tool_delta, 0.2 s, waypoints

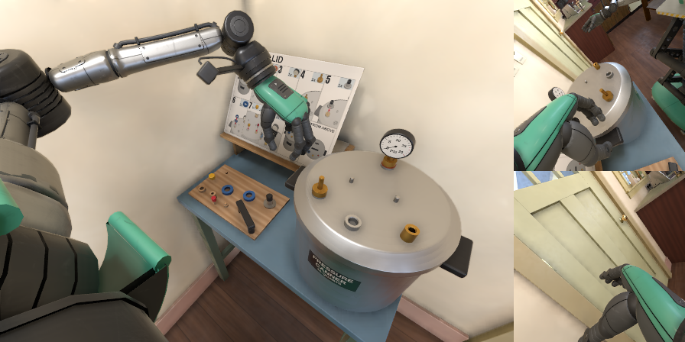R 550 325 -113, 41 16 90, 91 -6 -41, 96, tips 15 -12 123, 21 106 124, 4 106 125, -13 107 122, -28 104 102. L 35 290 371, 0 100 0, -83 0 55, 35, tips 15 -21 124, 23 -71 125, 6 -72 125, -10 -40 66, -22 -40 58. Base. Head 38 38. Camera 607, -5 68 73, 100 7 0

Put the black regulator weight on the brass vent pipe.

R500501500500500500500 L472567554497481471499t501500500i500499500m500500500r500500500l500500501 B500500500 E499500
